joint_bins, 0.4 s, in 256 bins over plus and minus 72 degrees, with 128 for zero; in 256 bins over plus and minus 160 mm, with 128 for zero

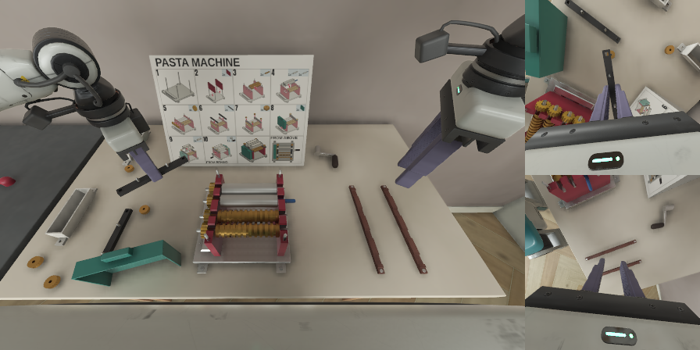R joints 126 63 -108 122 111 -95 -5, 360 -269 218, 0 -1 -100, 88 -48 0, 37. L joints 89 58 -85 111 -89 95 2, 428 270 124, 1 1 -100, 77 64 1, 14. Torso joints 383. Base. Head 0 53. Camera 144 0 493, 60 0 -80, 0 -100 0

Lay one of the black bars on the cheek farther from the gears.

128 128 128 128 128 128 128 74 135 108 133 133 137 135 179 1 128 128 128 128 128 128
